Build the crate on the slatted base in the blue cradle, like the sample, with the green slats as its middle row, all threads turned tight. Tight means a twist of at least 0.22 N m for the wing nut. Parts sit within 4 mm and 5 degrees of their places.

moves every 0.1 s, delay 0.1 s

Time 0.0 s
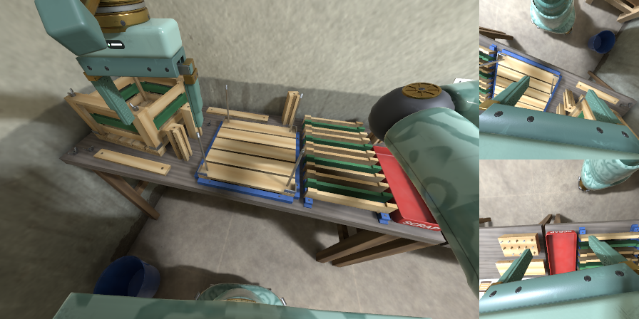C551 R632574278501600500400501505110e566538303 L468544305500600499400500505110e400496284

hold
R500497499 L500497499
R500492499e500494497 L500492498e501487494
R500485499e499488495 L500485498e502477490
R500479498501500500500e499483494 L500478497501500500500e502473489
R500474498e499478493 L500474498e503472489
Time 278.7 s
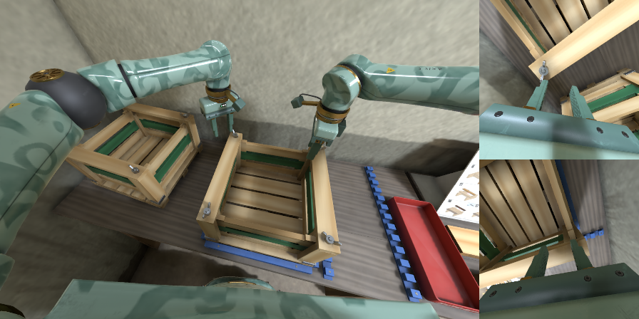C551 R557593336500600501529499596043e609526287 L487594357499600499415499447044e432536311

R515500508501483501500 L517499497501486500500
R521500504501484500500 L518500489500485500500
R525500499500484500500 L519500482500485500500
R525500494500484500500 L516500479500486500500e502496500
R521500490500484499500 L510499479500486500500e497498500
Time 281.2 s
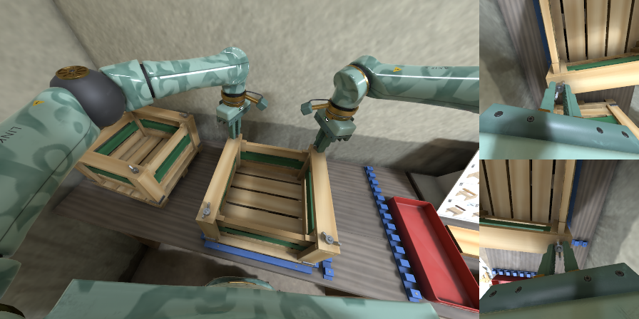C551 R565595340499600501488499599016e611525285 L496596355499600500440499420016e439535312

R500499499500538500500 L500499499500537500500
R500499499500546500500 L500499499500545500500
R500499499500546500500 L500499499500547500500
R499499499500546500500 L500499499499546500500
R499499499500547500500 L500499499499546500500
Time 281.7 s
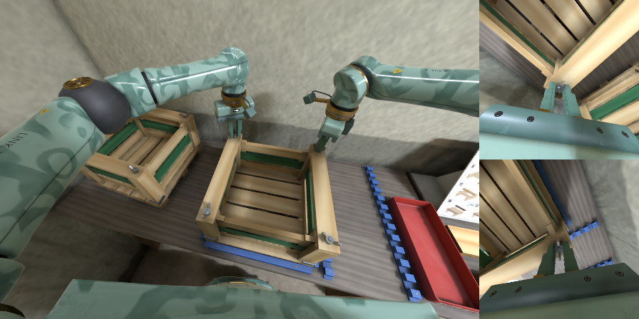C551 R565595340500600502564499577016e612528285 L496596355499600500401499489016e439541312

R499499499500547500500 L500499499500546500500
R499499499500547501500 L500499499500547499500
R499499499500547501500 L500499499500547499500
R499499499500547500500 L500499499500547500500
R499499499499547500500 L499499499500547500500
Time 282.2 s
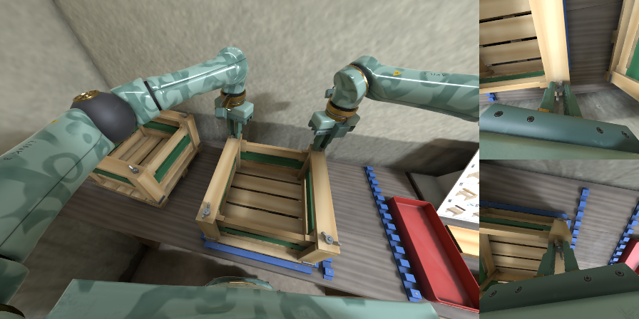C551 R565595340500600502600500497016e612531285 L496596355499600500429500570016e439546311

R499499499499546501500 L500500499500546500500
R499499499500548501500 L500500499500547500500
R499499499500544500500 L500500499500543500500
R499499499500528500500 L499500499500527500500
L499500499500511500500
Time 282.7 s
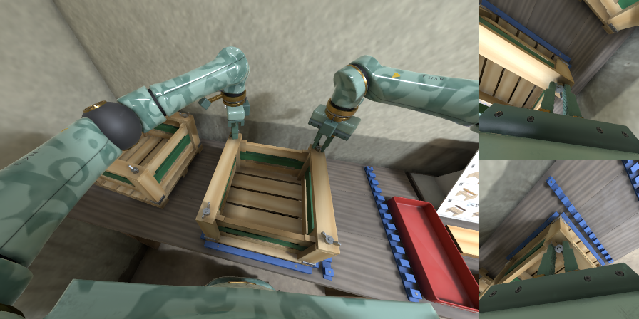C551 R565595340500600501571501430016e612534285 L496596355499600500495500600016e440550311

hold
hold
R499499499500502500528 L499500499500502500528
hold
hold
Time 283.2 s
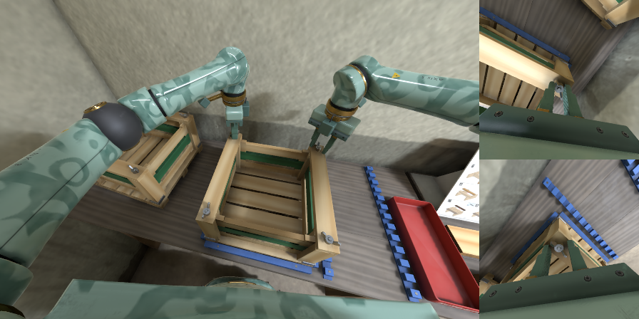C551 R565595340500600501569501428044e613534285 L496596355499600500497500600044e440550311

hold
hold
hold
R500493499 L500493500
R500486499 L500486500
R500475500 L500476499
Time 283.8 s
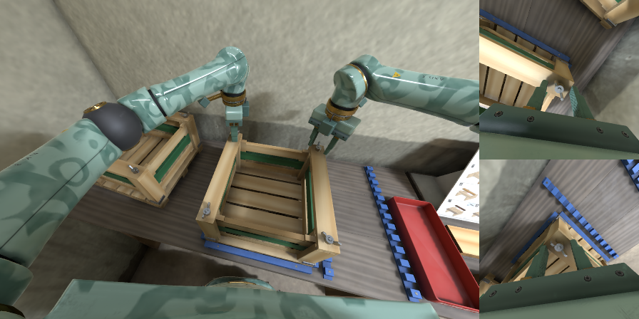C551 R565593340500600501569501428044e613533285 L496594355499600500498500600044e440548311

R501467500 L500469498
R501463500 L499465499
R501464500501500500500 L499466499
R501472500 L500473499
R501482499 L500483499
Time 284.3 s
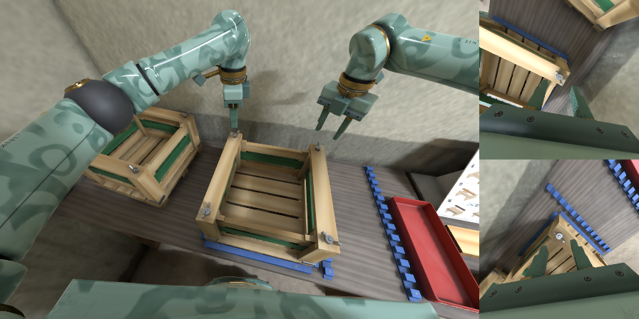C551 R566575340500600502569502428044e612524284 L496577355499600500498500600044e440537312

R500492500 L500492499
hold
L500500499500501500500
R500499499
hold
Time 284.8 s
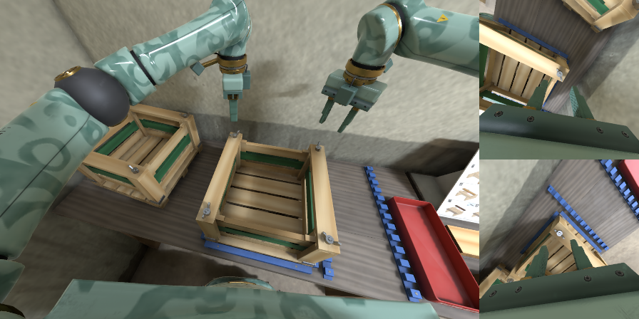C551 R566572340500600502569502428044e612523284 L496575355499600500498500600044e441535312

L499499500
hold
hold
hold
hold
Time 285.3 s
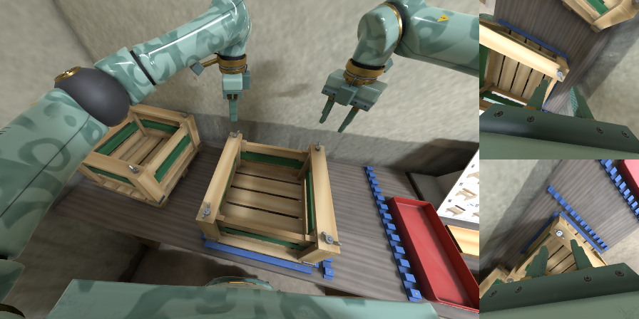C551 R566572340500600502569502428044e612523284 L496575355499600500498500600044e440535312

hold
hold
hold
hold
hold
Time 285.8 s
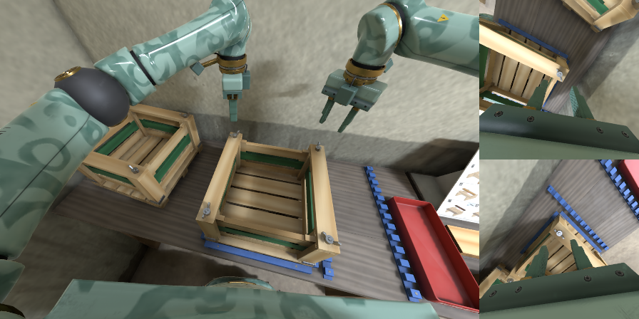C551 R566572340500600502569502428044e612523284 L496575355499600500498500600044e440535312

done
